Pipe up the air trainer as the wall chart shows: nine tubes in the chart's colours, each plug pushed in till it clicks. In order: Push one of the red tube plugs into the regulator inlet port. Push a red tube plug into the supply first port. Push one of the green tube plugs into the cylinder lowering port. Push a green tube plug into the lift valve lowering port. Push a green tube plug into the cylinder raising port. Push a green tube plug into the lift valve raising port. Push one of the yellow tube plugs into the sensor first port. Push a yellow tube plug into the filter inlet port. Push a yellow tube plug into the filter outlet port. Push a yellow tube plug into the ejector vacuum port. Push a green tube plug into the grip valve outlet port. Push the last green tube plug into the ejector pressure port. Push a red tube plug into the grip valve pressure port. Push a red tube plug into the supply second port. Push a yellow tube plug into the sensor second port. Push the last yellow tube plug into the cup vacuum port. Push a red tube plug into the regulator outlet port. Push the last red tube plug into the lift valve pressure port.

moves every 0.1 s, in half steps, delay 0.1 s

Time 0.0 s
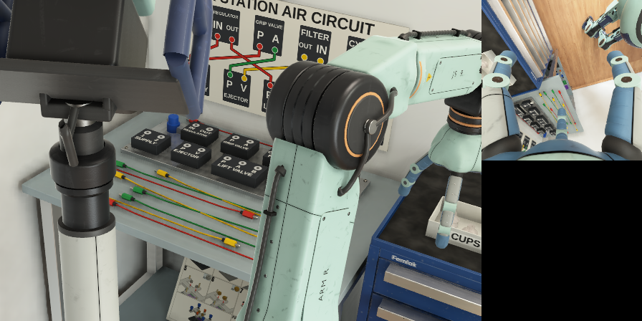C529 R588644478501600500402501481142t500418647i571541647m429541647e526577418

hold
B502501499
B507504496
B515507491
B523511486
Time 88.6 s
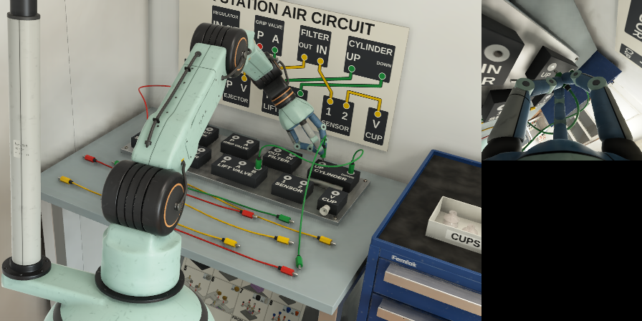C529 R563710648564572473569431478002t500494641i511501643m489501643e495626593

R500512500
R499512502
R500512500502500501500
R500508500
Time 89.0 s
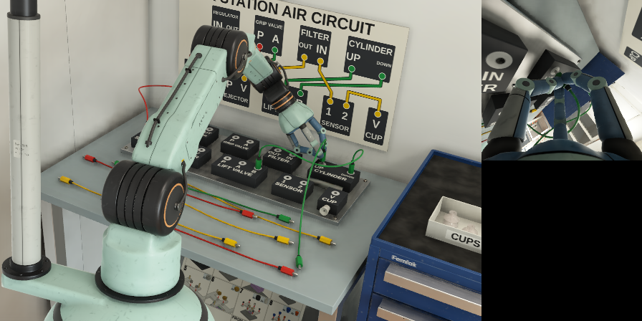C529 R563712648564572473569431478002t500494640i511502643m489501643e495627593

R500504500500500500500
hold
hold
hold
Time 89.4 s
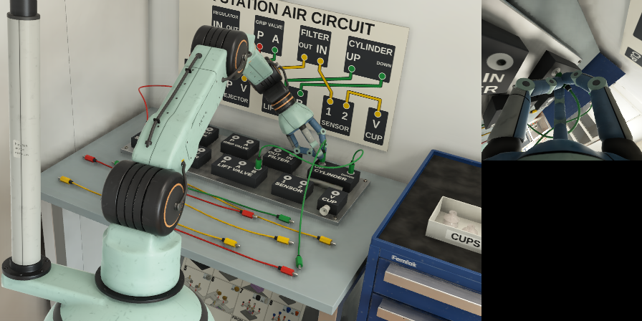C529 R563713648564572473569431478002t500495640i511502643m489501643e495627593

R500508500
R500514500
R500516500
R500518500
R499522502
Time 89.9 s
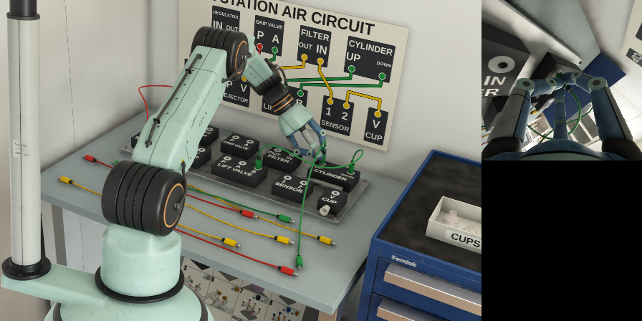C529 R563714648564572473569431478001t500496640i511503643m489502643e495628594

R500522500
R500516500
Rt500508495
hold
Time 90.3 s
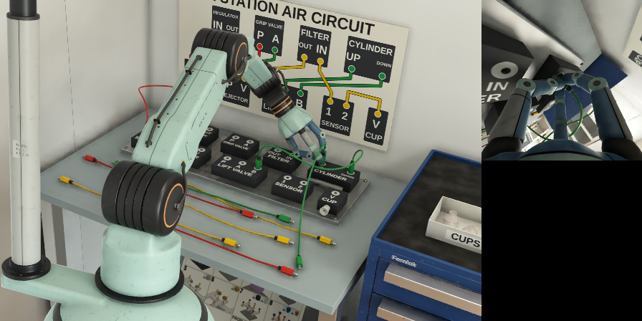C529 R563715648564572473569431478001t500497639i510504644m489503644e495629594

hold
R500506500t500505497i478490484m523490484
R500500500t500496502i489496494m511497494
R500494500t500485506i503504501m497505501
R500492500t500482507i509508503m492508503
Ri510509503m491510503
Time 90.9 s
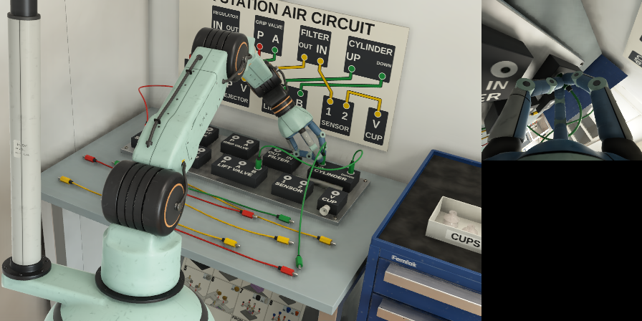C529 R563715648564572473569431478004t500493641i511503644m489502644e495629594

Ri510509503m491510503
Rt500494502i504503501m496505501
Rt500494502i501500500m499501500
R497500501t500493502i499499500m501498500
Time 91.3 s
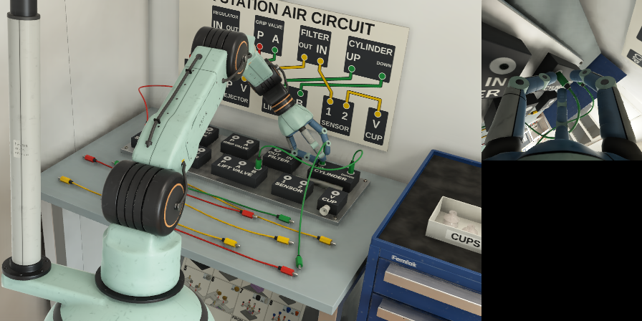C529 R563714648563572473569431478028t500482645i521513647m479513647e495628594

R488490504t500492502
R475474512t500492502i499499500
R454446522t500496501
R437426522496498502500t500502500
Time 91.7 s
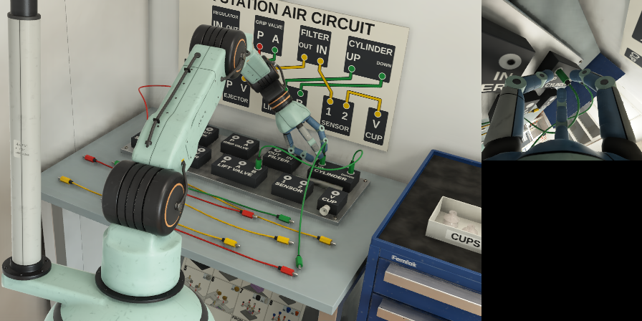C529 R561711649564572473569431478031t500475647i520512647m480511647e494627593

R438422492479490513500t500504499
R451432455463480523500
R469448428454474532500
R481466417451472537500
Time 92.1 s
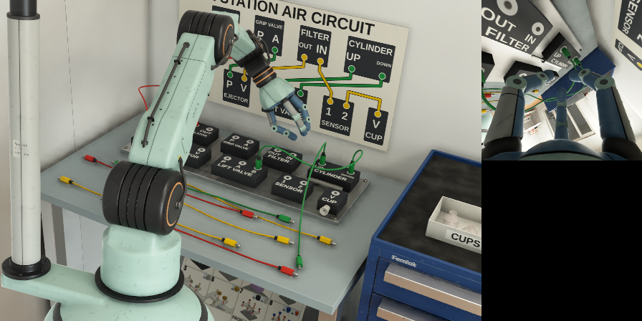C529 R547694645559574467578437498029t500478646i519511647m480511647e487614588

R492480412451472539500
R498488411454472543500
R499494412455472544500
R499500412460472545500
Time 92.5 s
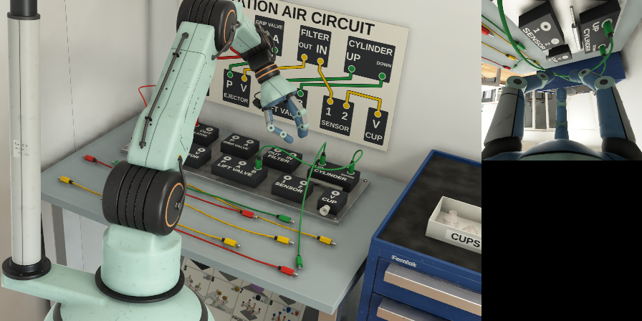C529 R545690628547575454588463530029t500478646i519511647m480511647e489608583

R500506411460472548500
R504512413463474550500
R503518415465474551500
R501524416468474553500
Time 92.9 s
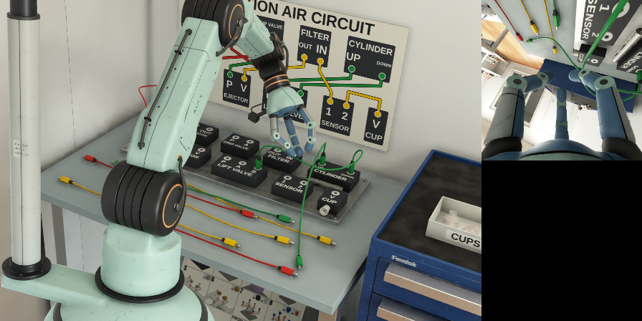C529 R545692606531573439582512556029t500478646i519511647m480511647e493604576

R502530419471474553500
R503536417472474556500
R504542420476474556500
R502546422479476556500
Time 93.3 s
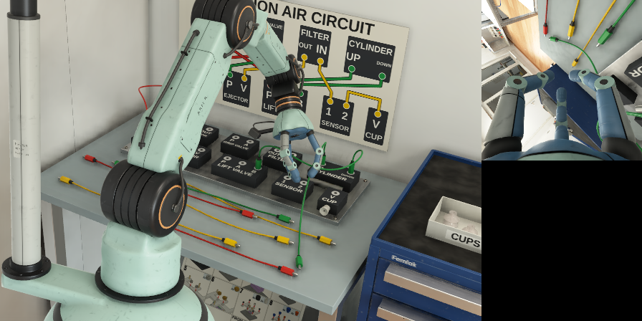C529 R545699588516567428555554563029t500478646i519511647m480511647e499605574

R500552418481476557500
R500558418482476558500
R500562425486480549500
R501562435491486538500
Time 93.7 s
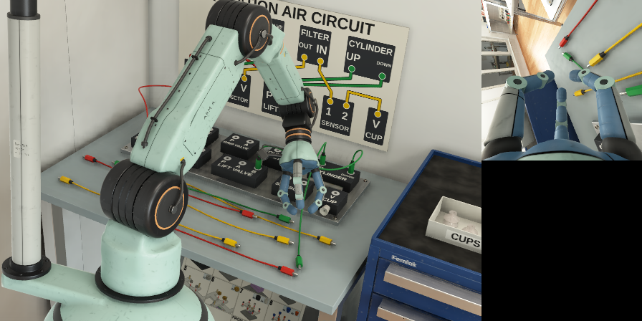C529 R545709572503561421520577560029t500478646i519511647m480511647e505609575

R499550456495492521500
R498536474
R499522487
R501508496
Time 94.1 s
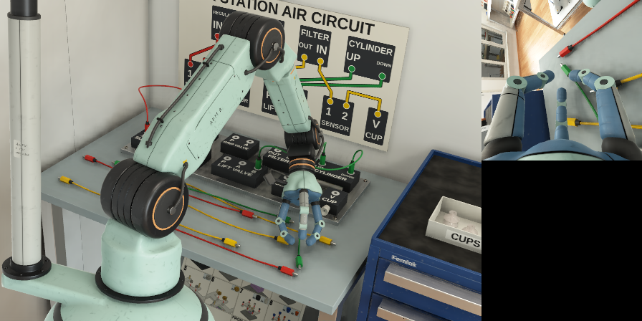C529 R545721561498557418501582557029t500478646i519511647m480511647e511615576

hold
hold
R499506487
R496514473
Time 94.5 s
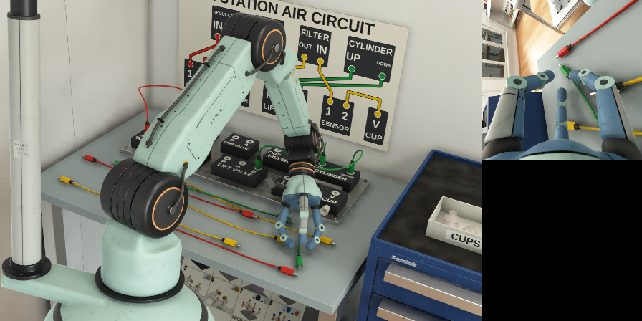C529 R545721561498557418502582557029t500478646i519511647m480511647e511615576

R498518472
R499520477
R498520484
R500516493t500504500i496498500m505498500
